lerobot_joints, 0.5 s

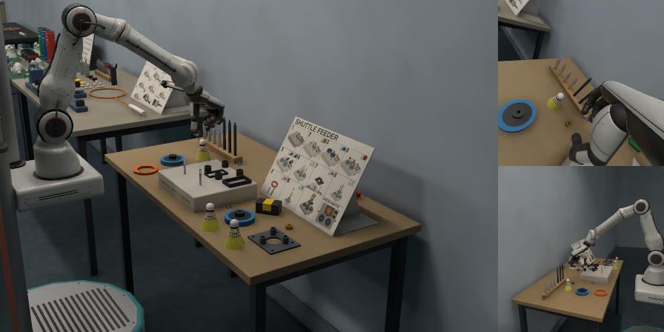R joints 8 13 113 32 33 -72, 636 8 148, -2 -1 -100, 91 41 -2, 29, tips 22 29 161, 24 97 157, 9 62 106, -14 57 94, -30 55 85. Torso joints 444. Base. Camera -449 -2086 875, 49 80 -35, 85 -53 0
{"j1.pos": 7.8, "j2.pos": 12.9, "j3.pos": 112.9, "j4.pos": 31.5, "j5.pos": 33.5, "j6.pos": -72.1, "grip.pos": 22, "thumb_x.pos": 22.4, "thumb_y.pos": 28.8, "thumb_z.pos": 160.9, "index_x.pos": 24.2, "index_y.pos": 97.1, "index_z.pos": 156.6, "middle_x.pos": 8.6, "middle_y.pos": 61.8, "middle_z.pos": 105.8, "ring_x.pos": -13.7, "ring_y.pos": 56.8, "ring_z.pos": 93.9, "little_x.pos": -30.4, "little_y.pos": 55.1, "little_z.pos": 84.7, "t1.pos": 444.0, "forward.pos": 0.0, "left.pos": 0.0, "turn_left.pos": 0.0}

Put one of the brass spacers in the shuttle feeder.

{"j1.pos": 8.8, "j2.pos": 30.6, "j3.pos": 103.9, "j4.pos": 48.9, "j5.pos": 34.4, "j6.pos": -100.8, "grip.pos": 17, "thumb_x.pos": 23.7, "thumb_y.pos": 35.3, "thumb_z.pos": 154.3, "index_x.pos": 23.6, "index_y.pos": 95.5, "index_z.pos": 156.0, "middle_x.pos": 8.5, "middle_y.pos": 61.5, "middle_z.pos": 106.0, "ring_x.pos": -13.7, "ring_y.pos": 56.9, "ring_z.pos": 93.9, "little_x.pos": -29.9, "little_y.pos": 55.1, "little_z.pos": 85.3, "t1.pos": 444.1, "forward.pos": 0.0, "left.pos": 0.0, "turn_left.pos": 0.0}
